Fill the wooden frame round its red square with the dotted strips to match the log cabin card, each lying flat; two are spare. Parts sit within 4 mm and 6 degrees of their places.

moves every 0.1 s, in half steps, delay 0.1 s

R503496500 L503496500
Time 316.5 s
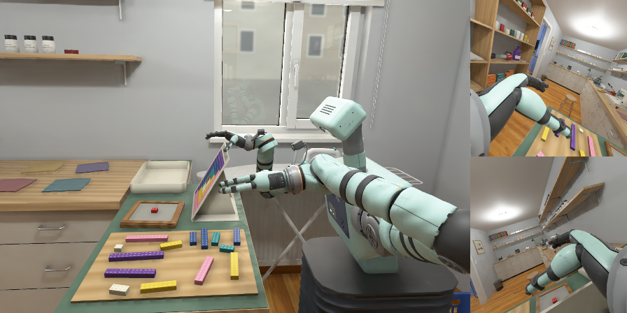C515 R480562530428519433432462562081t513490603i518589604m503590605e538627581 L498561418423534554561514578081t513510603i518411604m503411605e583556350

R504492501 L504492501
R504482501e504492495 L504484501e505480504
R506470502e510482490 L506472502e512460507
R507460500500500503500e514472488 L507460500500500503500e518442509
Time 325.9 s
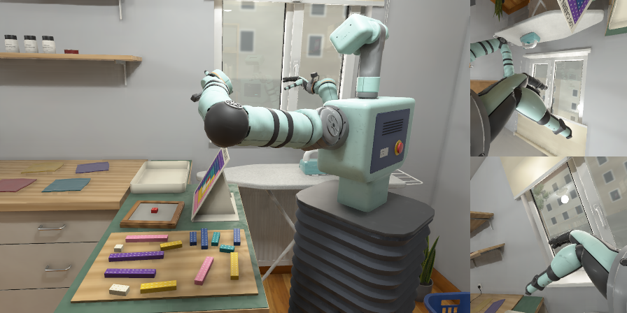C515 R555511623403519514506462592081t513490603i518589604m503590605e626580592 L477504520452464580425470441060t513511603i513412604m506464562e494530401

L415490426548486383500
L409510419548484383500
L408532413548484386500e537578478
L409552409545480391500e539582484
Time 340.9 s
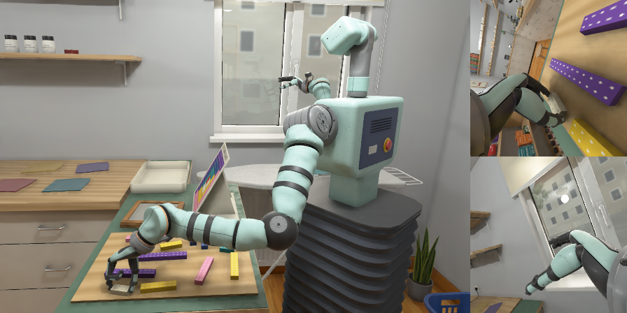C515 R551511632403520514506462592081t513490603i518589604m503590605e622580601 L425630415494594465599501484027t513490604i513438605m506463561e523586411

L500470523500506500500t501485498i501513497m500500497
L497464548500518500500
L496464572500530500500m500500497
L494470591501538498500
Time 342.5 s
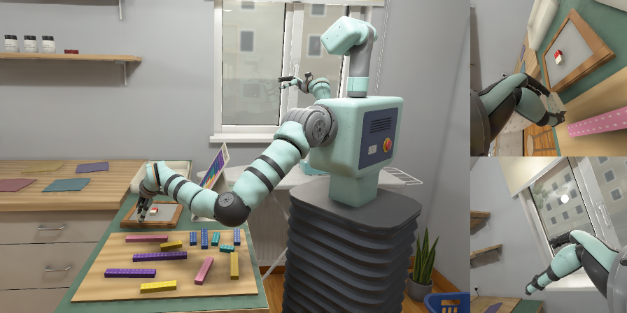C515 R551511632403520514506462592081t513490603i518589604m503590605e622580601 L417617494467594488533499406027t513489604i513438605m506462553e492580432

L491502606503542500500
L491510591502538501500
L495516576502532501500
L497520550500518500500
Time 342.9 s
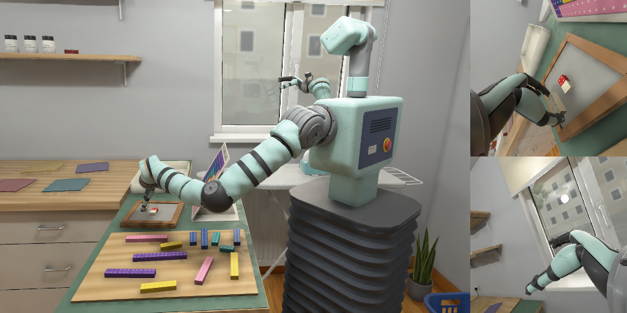C515 R551511632403520514506462592081t513490603i518589604m503590605e622580601 L414619515465594498504499400027t513489604i513438605m506462553e484579449

L500520527
L503510510
hold
hold
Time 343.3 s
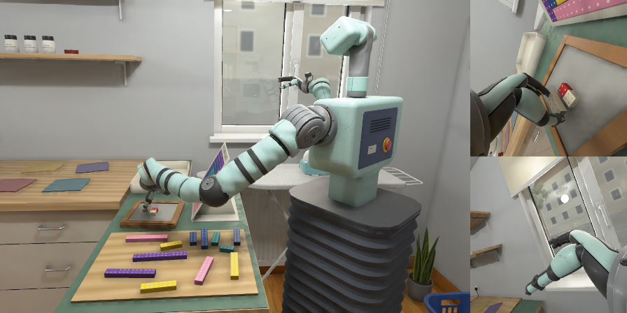C515 R551511632403520514506462592081t513490603i518589604m503590605e622580601 L414623521465594500499499400027t513489604i513438605m506462553e484580453

hold
L502510504502498501500t501489499i501510498
L502520507503496502500t500496500i500503500
L505516504t500501500i500499500
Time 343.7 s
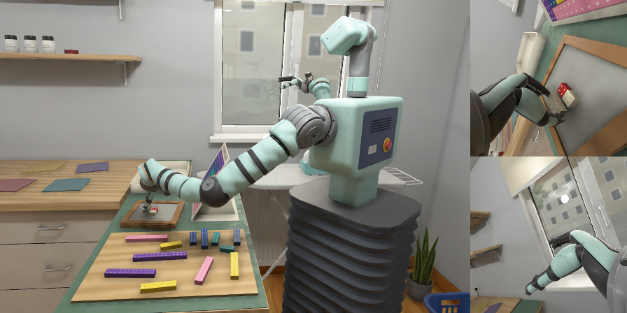C515 R551511632403520514506462592081t513490603i518589604m503590605e622580601 L414625522465594500500500400027t513489604i513438605m506462553e485581454

L507508500t500501500i500499500
L507502498t500502500i500499500
L504498498t500502500i500498500
L501496498t500506500i500493500m500500501
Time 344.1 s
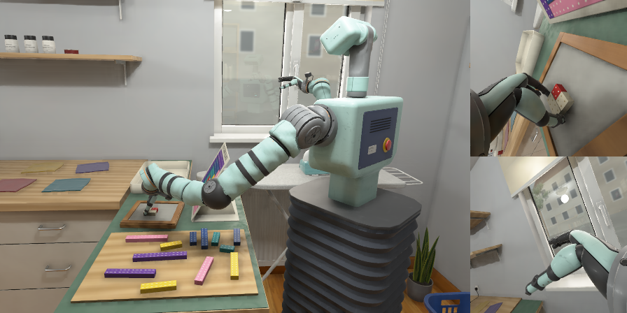C515 R551511632403519514506462592081t513490603i518589604m503590605e622580601 L415627522464593500501501400030t513492604i513435605m506462553e485582454

L503492500i500491500m500501505
L503482500t500502500i500493500m500502506
L501474498m500501506
L501468498m500500505e497496500
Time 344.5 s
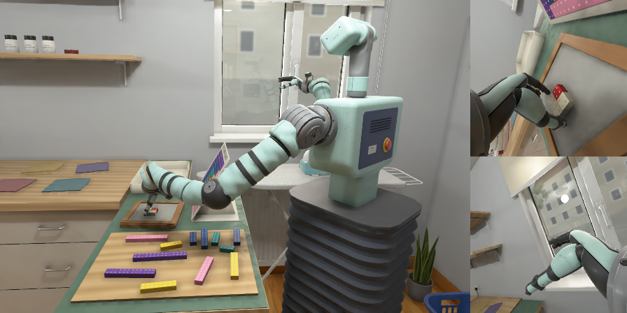C515 R551511632403520514506462592081t513490603i518589604m503590605e622580601 L415625522464593500501501400038t512496604i513427605m506464558e485581453

L503468500
L503478500
hold
Lm500500501
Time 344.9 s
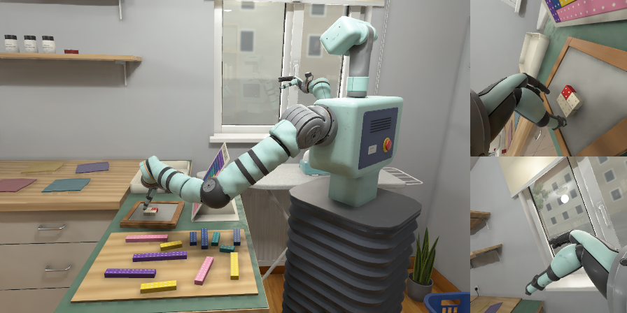C515 R551511632403519514506462592081t513490603i518589604m503590605e622580601 L415620522464593500501501400038t513495604i513427605m506463562e484580452

hold
L504494498t500498500i500503500
L513486492t500495500i500506500
L525480484498502499500
L545478467498504499500t500496500i500505500
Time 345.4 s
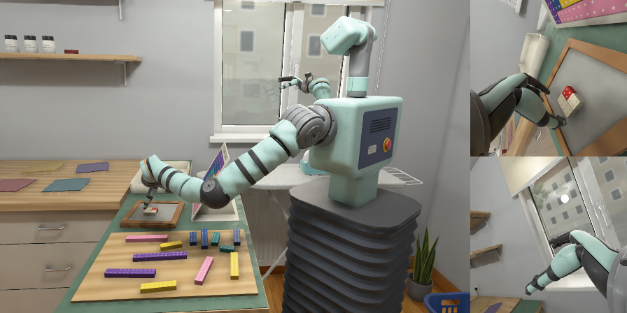C515 R551511632403520514506462592081t513490603i518589604m503590605e622580601 L416619521464593500500500400033t513493604i513431605m506463562e485580449

L565484451498506499500t500496500
L577488441501508498500t500496500
L588492433501508498500i500504500
L589496432500506497500t500499500i500501500e557500415
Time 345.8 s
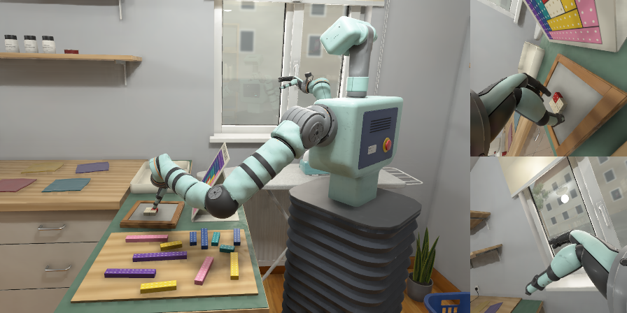C515 R551511632403519514506462592081t513490603i518589604m503590605e622580601 L431616510465594502496500400027t513488604i513434605m506463562e493581430

L589500432500506497500t500497500i500503500e563498420
L591502433500508497500t500499500i500499500e568494423
L591502433500508497500e573488427
L589502432500508497500t500501500e577484431
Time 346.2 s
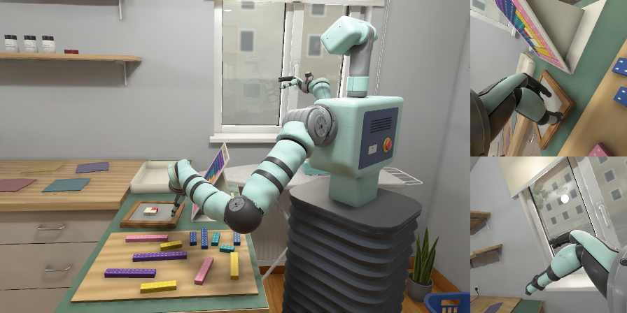C515 R551511632403519514506462592081t513490603i518589604m503590605e622580601 L450616495466594503491500400024t513486604i513436605m506463562e509579412

L589502432500508497500i500499500e584482435
L589504432500508497500e590480440
L592506431500506497500e598476446
L592508431498506499500e603472453
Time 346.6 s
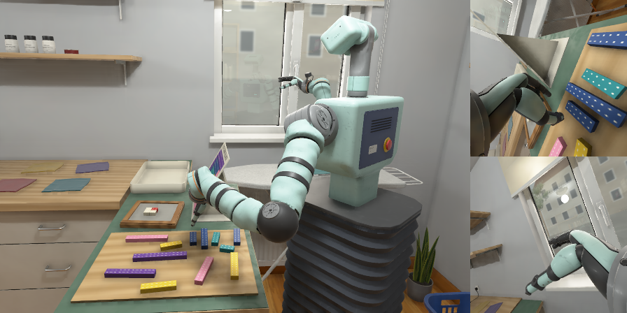C515 R551511632403519514506462592081t513490603i518589604m503590605e622580601 L470618479467594505485500401025t513487604i513435605m506463562e529575399

L588512433498508499500e603470463
L576514442e594472475
L563516453501504498500e581474486
L544518465e558486496
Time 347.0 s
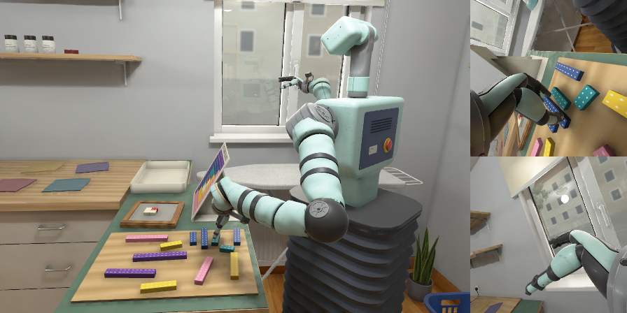C515 R552511632403519514506462592081t513490603i518589604m503590605e622580601 L488620466467594506481500402025t513487604i513435605m506463562e550569393

L524518481498502499500
L512512491
hold
hold
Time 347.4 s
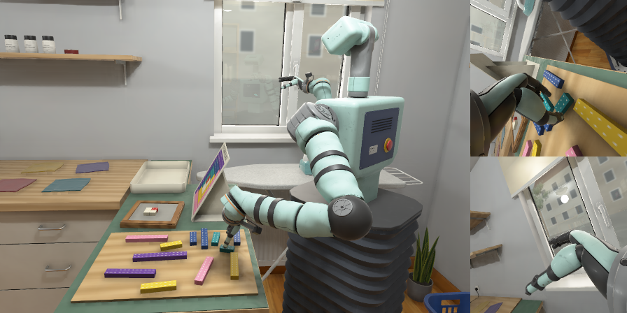C515 R552511632403519514506462592081t513490603i518589604m503590605e622580601 L492624462468594506480500402025t513487604i513435605m506463562e555569393

hold
L499510502t500497500i500503500
L497522500t500495500i500505500
L497522500t500495500
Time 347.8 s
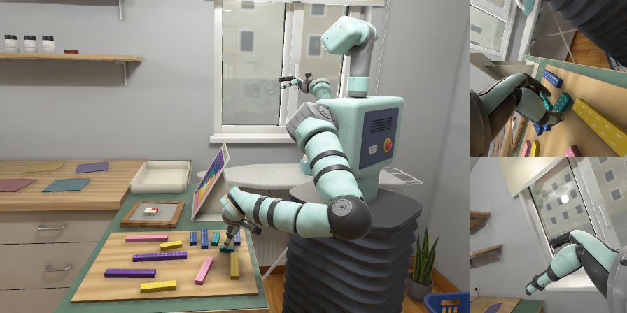C515 R551511632403519514506462592081t513490603i518589604m503590605e622580601 L492626462468594506480500402024t513486605i513436605m506463562e555570394

L500518500t500495500i500505500
Lt500496500i500505500
Lt500496500i500505500
L502498501t500496500i500505500
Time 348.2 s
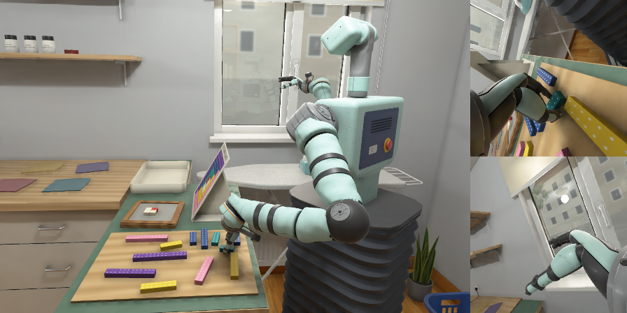C515 R551511632403519514506462592081t513490603i518589604m503590605e622580601 L492629462468595506480500402015t513480605i513442605m506463562e555572395

Lt500495500i500505500
Lt500495500i500505500
Lt500498499i500502499
Lt500494498i501507498m500500499
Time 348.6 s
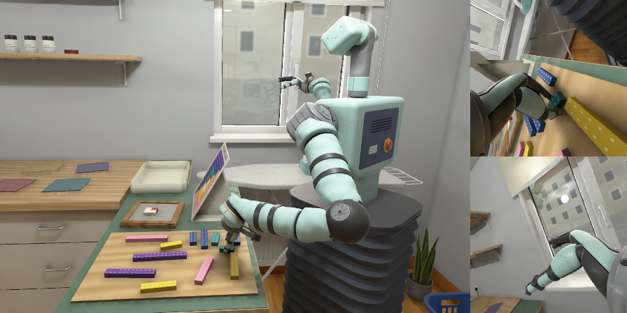C515 R551511632403519514506462592081t513490603i518589604m503590605e622580601 L492629462468594506480500402010t513477605i513446606m506463562e555572395

L498496499t501488496i502512496m500500497
L490482503t501487496i502513496
L475468506500498500500t501486496i502513496m500500497
L448464513t501487497m500500497
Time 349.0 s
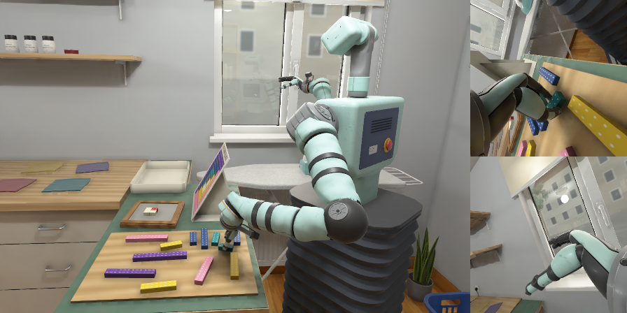C515 R552511632403519514506462592081t513490603i518589604m503590605e622580601 L489626463468595506480499402009t513476604i513447605m506463559e552570394

L422466524500496500500e418508506
L401470535500494500500m500500497e401516518
L391474545502494501500
L391480555502492501500
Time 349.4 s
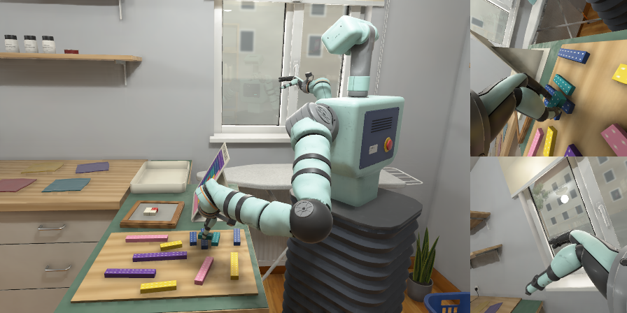C515 R551511632403520514506462592081t513490603i518589604m503590605e623580601 L468620470468595505484500401009t513476604i513447605m506463556e530573397

L395482563500492500500t501487496m500500498
L400484570499492502500e396514562
L405486576500494503500e406518572
L412486587500494503500m500499498e411516581
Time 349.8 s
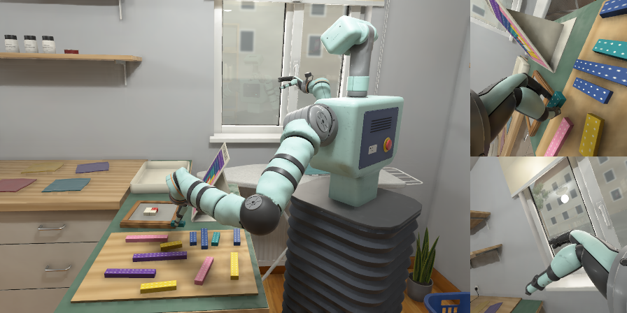C515 R551511632403520514506462592081t513490603i518589604m503590605e622580601 L445618486469595504489500401009t513476604i513447605m506463554e506575411

L420488593500492503500e420512590
L427490597500492503500e429512597
L435494603500494503500e438512606
L443500609500494503500e447512613
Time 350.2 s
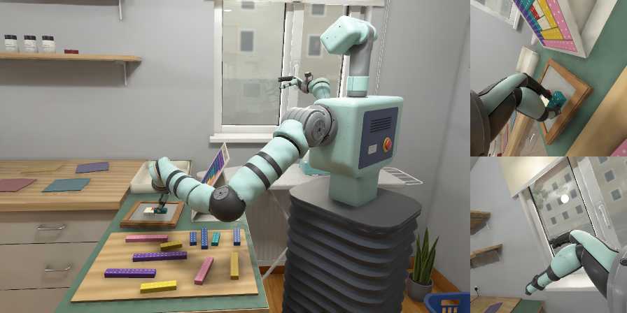C515 R551511632403520514506462592081t513490603i518589604m503590605e622580601 L428616507468595502494500400009t513476604i513447605m506462553e490578432

L451504611500494503500
L464510601500494503500
L475516584
L487522558500498503500
